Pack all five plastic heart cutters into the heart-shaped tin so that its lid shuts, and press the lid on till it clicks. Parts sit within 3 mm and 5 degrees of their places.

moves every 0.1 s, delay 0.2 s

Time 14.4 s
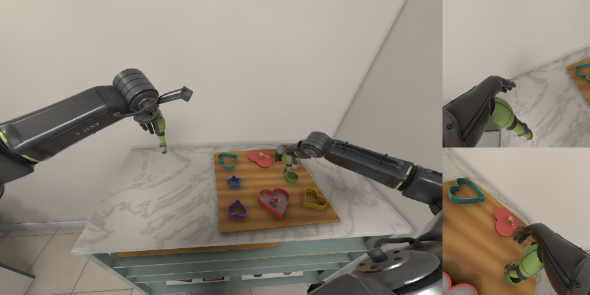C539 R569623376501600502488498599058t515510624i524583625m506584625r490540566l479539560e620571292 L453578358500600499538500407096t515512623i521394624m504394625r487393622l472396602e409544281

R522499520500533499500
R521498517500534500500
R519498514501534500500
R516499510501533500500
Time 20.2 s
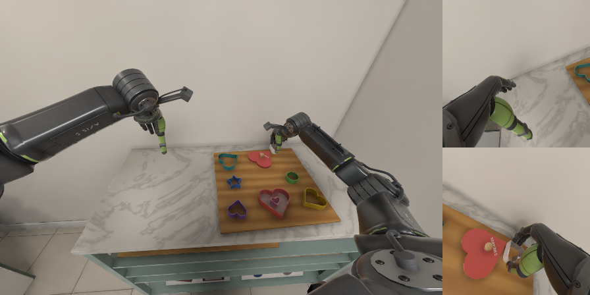C539 R568622405500600502497498600043t515518624i524575625m507576625r490542556l478542551e599586310 L453578358500600499538500407096t515512623i521394624m504394625r487393622l472396602e409544281

R476498476500468500500
R478498474500467500500
R480499471500467500500
R482499468500468500500
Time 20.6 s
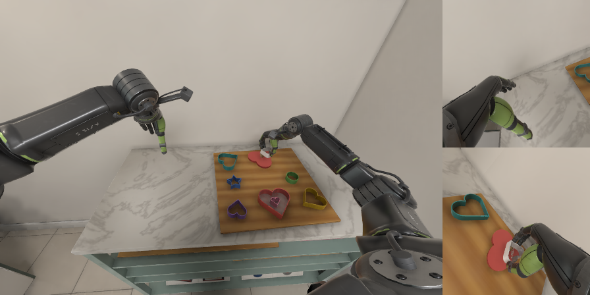C539 R558622398500600501456499590043t515518624i524575625m507576625r490542556l478542551e601586308 L453578358500600499538500407096t515512623i521394624m504394625r487393622l472396602e409544281

R485498465500468500500
R488498463499467500500t502512498m499493498r500501500
R491499462499467500500
R494499460499467499500
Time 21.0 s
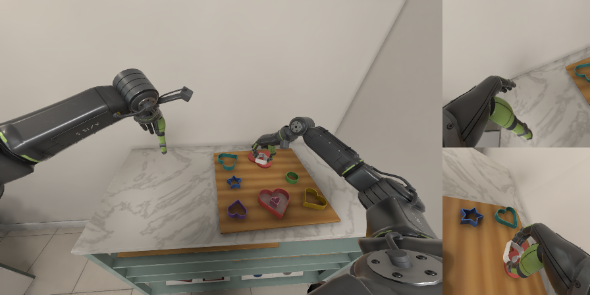C539 R550622386500600502419498559043t515518624i524575625m507576625r490542556l478542551e604586306 L453578358500600499538500407096t515512623i521394624m504394625r487393622l472396602e409544281

R498499459500468499500
R501499459500468500500
R505499459499467499500e505495497
R509499460499467499500
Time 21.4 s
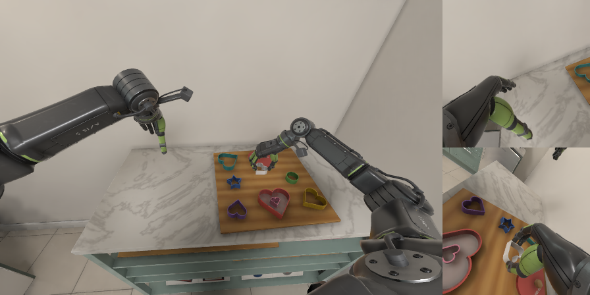C539 R546621368499600502400499508042t516518624i524575625m506575625r490543556l478542551e606585304 L453578358500600499538500407096t515512623i521394624m504394625r487393622l472396602e409544281

R512502461499467499500
R515505462499468499500
R516506467499471499500
R515505473499476499500
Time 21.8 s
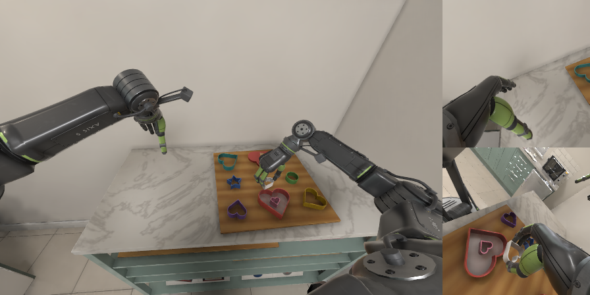C539 R549622352499600502409500460042t516518624i524575625m506575625r490543556l478542551e609583301 L453578358500600499538500407096t515512623i521394624m504394625r487393622l472396602e409545281

R512504481499483499500
R508503488499489499500t500512498m500494499
R504501494
hold
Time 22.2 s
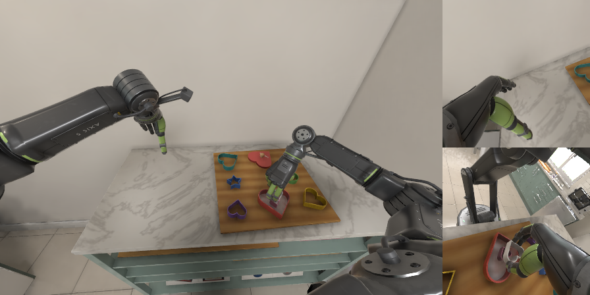C539 R555625341499600502429501430042t516518624i524575625m506575625r490543556l478542551e612582299 L453578358500600499538500407096t515512623i521394624m504394625r487393622l472396602e409545281

hold
hold
R499499499500500499500
R498500501500500498500
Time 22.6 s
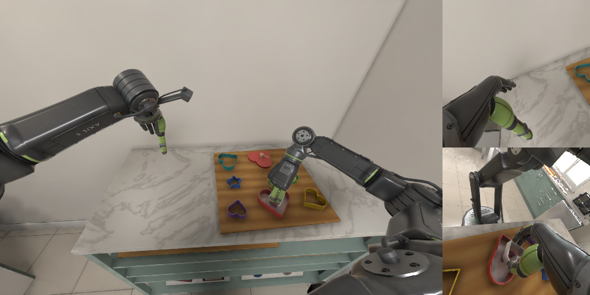C539 R557625339499600501432500427043t515518624i524575625m506576625r490543556l478542551e612581299 L453578358500600499538500407096t515512623i521394624m504394625r487393622l472396602e409545281

R498500503499501498500
R499501503499502498500
R499503501500501498500
R499504499
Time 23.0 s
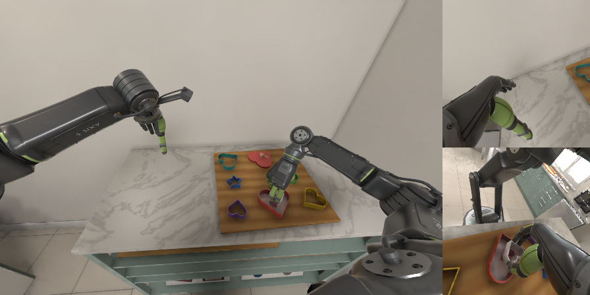C539 R556626341502600500431501428043t515518624i524575625m506576625r490543556l478542551e611583300 L453578358500600499538500407096t515512623i521394624m504394625r487393622l472396602e409545281

R499504499
R500504499
R500504498
R499504498
